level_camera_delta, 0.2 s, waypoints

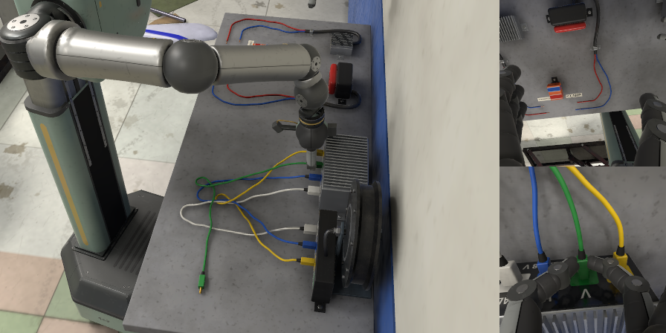R 167 997 947, 11 99 3, 13 -5 99, 5, tips 0 -12 143, 23 103 128, 0 11 145, -23 100 131. L 187 706 1291, 0 100 0, -35 0 -94, 126, tips 0 76 145, 23 -74 147, 0 -74 147, -23 -74 147. Base. Camera 1899, 1 73 68, 100 -1 0

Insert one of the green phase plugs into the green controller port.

R511500497500500499495t500537474i500501500m500449453r500502498 L502501500500500500500 B500500500
